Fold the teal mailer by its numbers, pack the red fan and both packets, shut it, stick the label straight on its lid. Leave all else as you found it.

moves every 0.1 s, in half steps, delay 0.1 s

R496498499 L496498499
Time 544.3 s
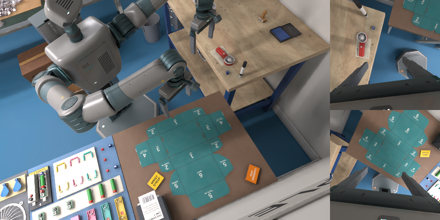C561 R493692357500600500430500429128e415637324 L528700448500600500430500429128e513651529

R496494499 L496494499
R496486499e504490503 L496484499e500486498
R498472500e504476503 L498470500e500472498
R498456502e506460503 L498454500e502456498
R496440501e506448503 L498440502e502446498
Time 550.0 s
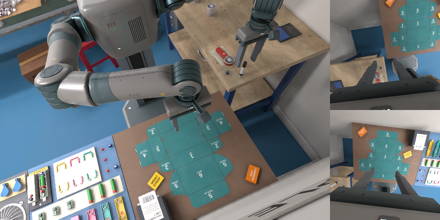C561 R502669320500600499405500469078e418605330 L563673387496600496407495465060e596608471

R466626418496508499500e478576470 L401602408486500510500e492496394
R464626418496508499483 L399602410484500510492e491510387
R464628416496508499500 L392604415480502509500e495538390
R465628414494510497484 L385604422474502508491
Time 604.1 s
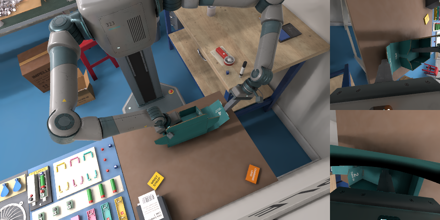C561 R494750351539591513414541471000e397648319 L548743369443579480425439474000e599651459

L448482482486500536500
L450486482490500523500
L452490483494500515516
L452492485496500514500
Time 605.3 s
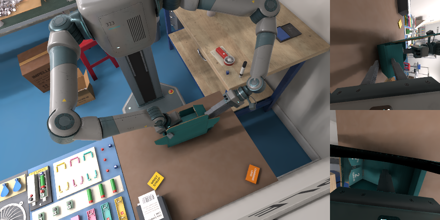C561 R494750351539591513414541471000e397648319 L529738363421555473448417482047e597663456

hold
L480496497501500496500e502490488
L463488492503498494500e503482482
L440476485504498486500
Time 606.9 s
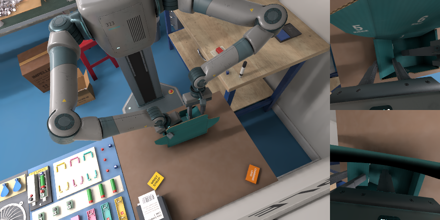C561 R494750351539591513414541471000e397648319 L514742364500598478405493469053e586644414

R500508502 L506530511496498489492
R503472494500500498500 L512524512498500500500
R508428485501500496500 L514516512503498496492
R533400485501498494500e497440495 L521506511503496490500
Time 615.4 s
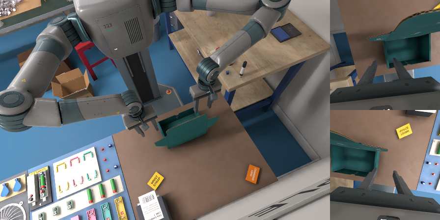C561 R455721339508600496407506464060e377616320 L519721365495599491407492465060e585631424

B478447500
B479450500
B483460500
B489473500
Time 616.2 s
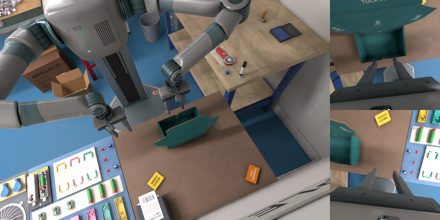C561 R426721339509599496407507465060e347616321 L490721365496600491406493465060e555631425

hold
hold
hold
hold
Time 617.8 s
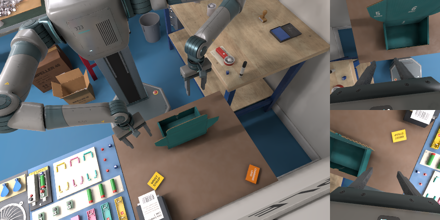C561 R445726327511599492417505445091e363621321 L517713388500599490407497463068e564631459

R531544351486460496500 L611470620501494492500
R563546354488466498505 L605476631500494490503
R585542355488472498500e582580508 L596482640500494490500
R587538366490478498500e595578517 L587484645500494488503
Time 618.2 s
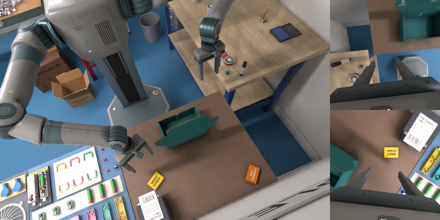C561 R450733303514598489431502428101e361629320 L535709407505599489408500460074e562636490

R564526403492486497500 L580486648502492488500
R536514447 L579484648502492488504
L578484650502492488500
R503498496 L580484650502494488503e405558633
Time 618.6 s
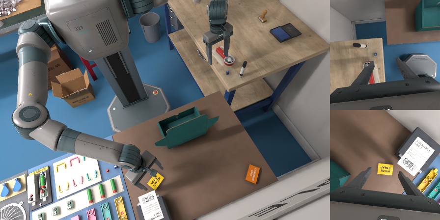C561 R460737288516598488437501423101e373639322 L548707430511599489410505457081e552647518

L582486650500494488500e396554624
L579486642500492488500e401548604
L557490604
L531492559
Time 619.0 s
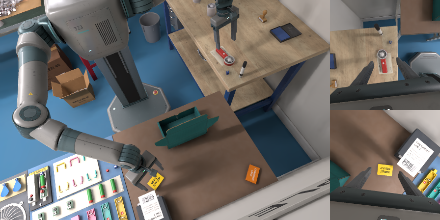C561 R460737288516598487437500423101e374640322 L561705453517598489412510453084e535656540

hold
L503496507502500498500
L500498502
hold
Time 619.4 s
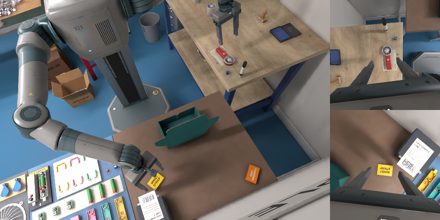C561 R460737287516598487437500423101e374640322 L564704458518598490413511453084e530658545

hold
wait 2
R498496500
hold
hold
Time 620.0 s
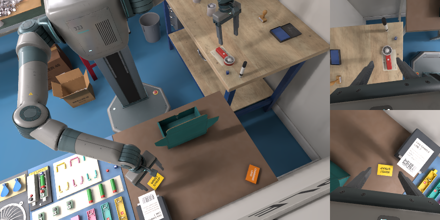C561 R460737287516598487437500423101e374640322 L564704458518598490413512453084e530658545

hold
hold
R496538499500496500497 L496536499505500509500
R496574497500494500500 L496576499509500518500e521492481
R496588499500494500497 L496610499514500524500e531490472
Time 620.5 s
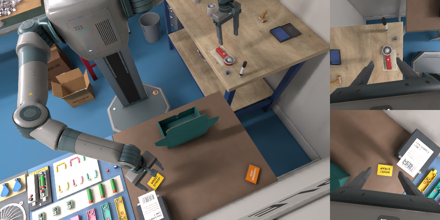C561 R460737287516598487437500422098e374640322 L564705458518598490413511453084e531658544

R498570500 L498620498514502526497e536494463
R498538500500498500497 L498622500513502522500e533492467
R496516501 L496618501508500515497e527498472
R496504501500500500497 L495596503505500507497
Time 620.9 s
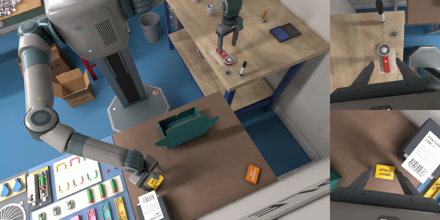C561 R460750287516598488439500421092e376649323 L564724457504600498411502454081e536656540

L495570503502500502497
R498498502498500500497 L498538502500500500497
L498516500498500500497
R498498502500500500497 L498504500498500500497
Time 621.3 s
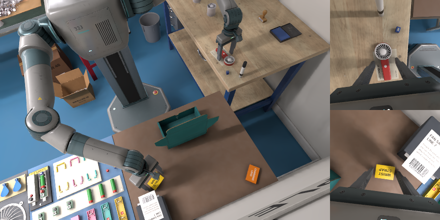C561 R460751287516598488439500421086e376649323 L564737458500600501411500454075e538656537

L498498502500500500497
R498498502500500500497 L498498502500500500497
R498498502 L498496502500500500497
R498498502500500500497 L498496500500500500497
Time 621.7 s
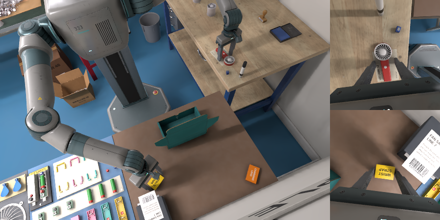C561 R460751287516598488439500421080e376649323 L564738457500600500411500454069e538656537

L498496502500500500497
R498496500500500498497 L498498502500500500497
R498498502 L498498502500500500497
R498498502500500500497 L498498502500500500497
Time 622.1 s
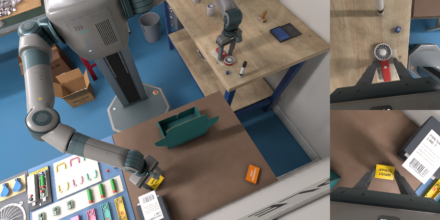C561 R460751287516598488439500421074e376649323 L564738457500600500411500454063e538656537

L498498502500500498497
R498498502500500500497 L498498500500500498497
L498498500500500500497
R498498502500500500497 L498496500500500500497
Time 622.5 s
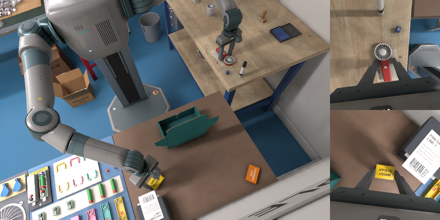C561 R460751287516598488439500421069e376650323 L564738457500600500411500454057e538656537

L498496502500500500497
L498496502500500500497
R498498502500500500497 L498498502498500500497
L498498502498500500497
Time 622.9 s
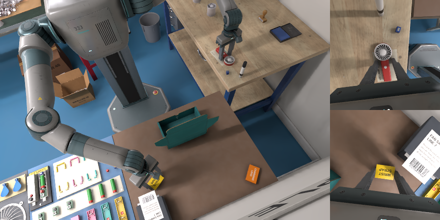C561 R460751287516598488439500421069e376650323 L564738457500600501411500454051e538656537

L498498502500500500497
L498498502500500500497
L498498500500500500497
L498498502500500500497
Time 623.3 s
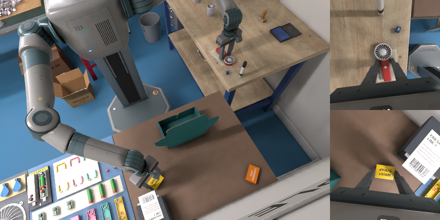C561 R460751287516598488439500421068e376650323 L564738457500600500411500454045e538656537

L496498501500500500497
L496496501500500500497
L498496500500500500497
L498498500500500498497
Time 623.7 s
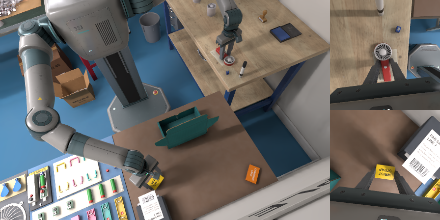C561 R460751287516598488439500421068e376650323 L564738457500600500411500454039e538656537

L498498500500500498497
L498498502500500500497
L498498502500500500497
L498498502500500500497
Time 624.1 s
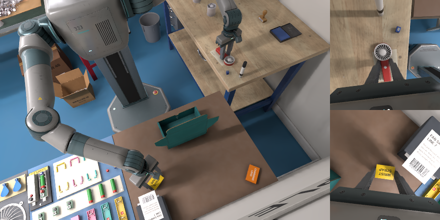C561 R460751287516598488439500421068e376650323 L564738457500600500411500454033e538655537

L498498502500500500497
L498496502500500500497
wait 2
R496490501 L498490500e500506500
R493454509500502498500 L498448500e497502504
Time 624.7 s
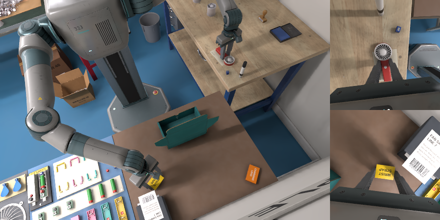C561 R460751287516598488439500421068e376650323 L564738457500600500411500454030e538655537

R484414522498506498500e474430488 L498398500499500496500e493500509
R468398552498512498500e454406485 L496356499494500489500e483502520
R448408585500518500500e443402487 L494342499489498478500e476506527
R434430615502522500500e441410491 L484358483486492474500e486508514
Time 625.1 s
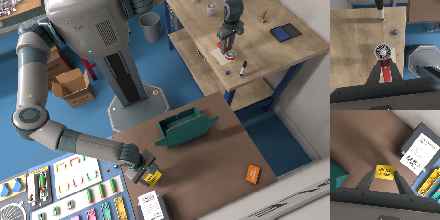C561 R458739291517598486436500423068e372641322 L564723457503600498411502454030e536656539

R431444633502528500500 L474382462486484474500e507500493
R440450642502534500500 L457424425488470484500e546482448
R457454647502540502500 L442456392493458495500e581462409
R491460638502542502500 L431482370497448504500e607444373
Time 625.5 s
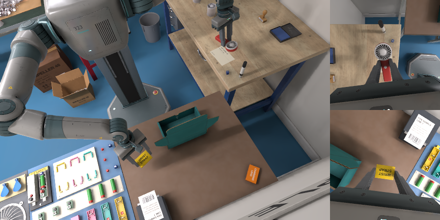C561 R448730312515598484425500434068e363626320 L560705450516598492417509444030e536656539

R530468624502540502500 L424494361499444508500
R576480599502532500500 L420498360498444510500
R613486578502526500500 L418498360498444512500
R638494564500520500500e647522547 L418498360496442512500
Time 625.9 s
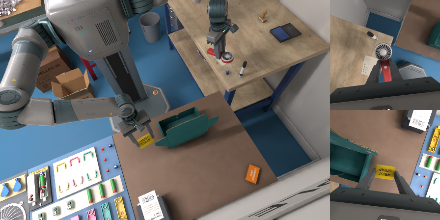C561 R454725330510598481413500451068e371619323 L548704428515599497437507422030e553646517

R649496557500518500500e653526558 L425504359496442512500
R653498556500516500500e649528567 L444520362496440512500
R648498553500516498500 L464540363498440512500e525456336
R605498540 L488562367498438512500e515474352
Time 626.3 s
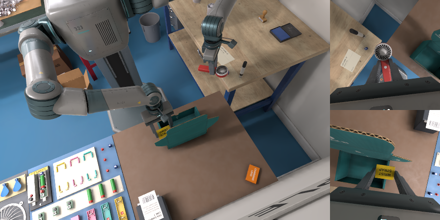C561 R477725339507598481408499460068e394623331 L538706406509600500465503406030e563636488

R559496523 L506576367496436512500e505486361
L516586369496436512500
L517584373497438510500
L514562409497456508500
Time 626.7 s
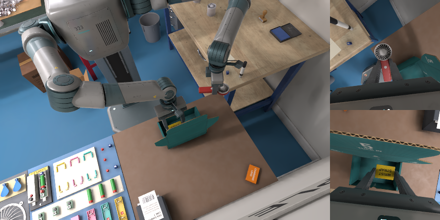C561 R488725343507598481407500464068e406625338 L538718385502600502498502400030e564632464

L510534449495474503500
hold
hold
hold
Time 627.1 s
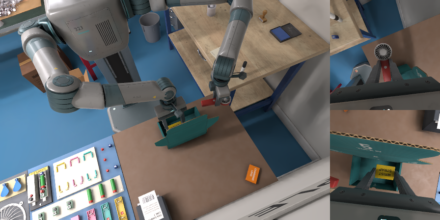C561 R488725343508598481407500464068e406625338 L540725375500600501514501401030e564634454

hold
L498498500
hold
R496500499 L498498500
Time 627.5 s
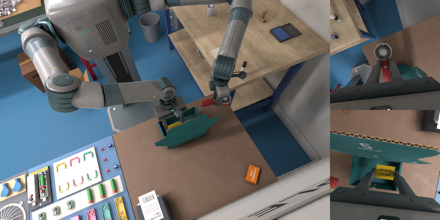C561 R488725343508598481407500464068e406625338 L540725375500600500514500401030e564634454

R496500499
hold
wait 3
R499540492
R501582482 L498496502
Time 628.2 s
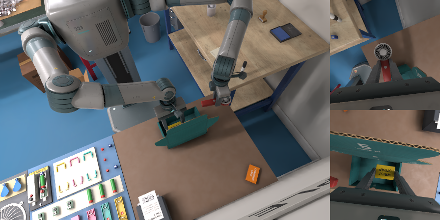C561 R488725342508598481407500464068e406626338 L540725375500600500514500401030e564634454

R501620478
R503626482e517598509
R500602490e515576510
R498568498e513552510
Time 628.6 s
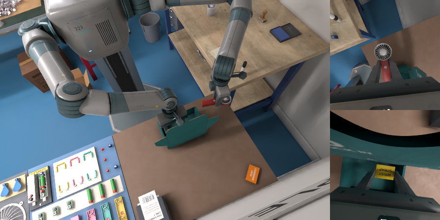C561 R489740339507598481407500464068e408637338 L540725375500600500514500401030e564634454

R498534502e509528507
R498516502e505518505
R498508500e507510505
R498502500500500500513e502508502
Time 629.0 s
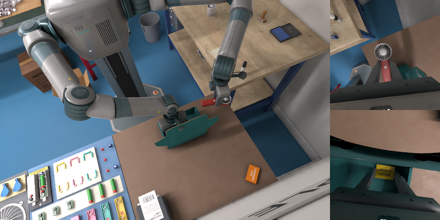C561 R489749339507598481407500464068e409643339 L540725375500600500514500401030e564634454

Re502506502
hold
hold
R496492501
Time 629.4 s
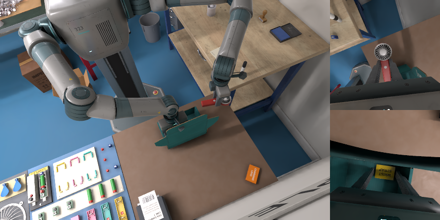C561 R489750339507598481407500464081e409644339 L540725375500600500514500401030e564634454

R496464501
R498428502
R495392507e489430492
R486374514500496500497e477412488 L490496498
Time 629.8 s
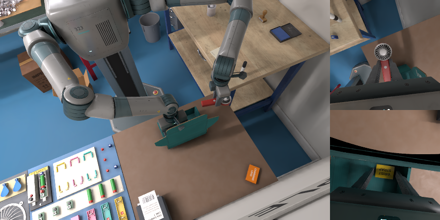C561 R489746339507598481407500464081e408641339 L540725375500600500514500401030e564634454

R450382509500474498500e438410466 L456498485
R410402496500448498497e395418445 L416500469
R375420481503428496500e355430431 L382500454
R360428474503418496497 L366500447
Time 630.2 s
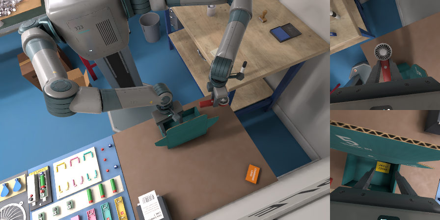C561 R483728340510598481411500454076e400627334 L535725374500600500514500401030e563634450

R356432476503414496500 L363500447
R358432478502412498497 L364502449e460498380
R359432480502412498500 L368504451e454498380
R366436479502418498497 L376512453e453502387
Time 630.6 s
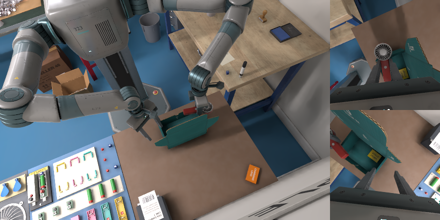C561 R461717336520597489441503419070e372617324 L514726365500600500514500401030e558634433

R401454485502440498500 L401538460e458522406
R442476493500466498497 L432570471e465542428
L465602480e472558447
R496498501500496500497 L488620488
